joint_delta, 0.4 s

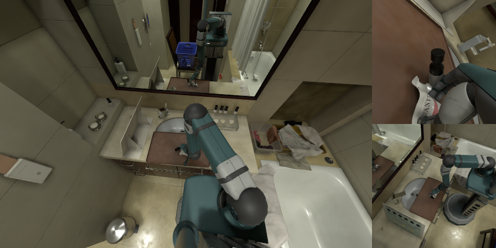R joints -34 73 118 -51 -17, 406 240 799, 15 -11 -98, 67 74 2, 37, tips 15 20 124, 20 68 125, 4 77 125. Torso joints 814. Base. Head 8 55. Camera 9 182 1755, 57 8 -82, 14 -99 0

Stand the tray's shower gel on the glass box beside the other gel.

R505523500466490527t500481500i501525500m500516500 T499 B500500500 E500500
